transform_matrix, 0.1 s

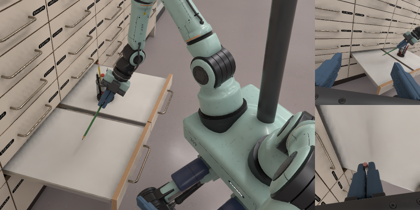R 173 -454 574, 52 -7 -85, -69 55 -47, 7. L 336 76 683, 20 -98 -7, -98 -20 -1, 94. Camera 506 441 1306, -43 -67 -61, -86 50 7
right matrix: -0.502 -0.688 0.524 0.173 -0.831 0.551 -0.073 -0.454 -0.239 -0.472 -0.849 0.574; gripper: 0.007
left matrix: 0.008 -0.980 0.200 0.336 -0.070 -0.200 -0.977 0.076 0.998 -0.006 -0.070 0.683; gripper: 0.094

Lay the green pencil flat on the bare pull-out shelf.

right matrix: -0.593 -0.575 0.563 0.181 -0.714 0.699 -0.038 -0.439 -0.371 -0.425 -0.826 0.546; gripper: 0.006
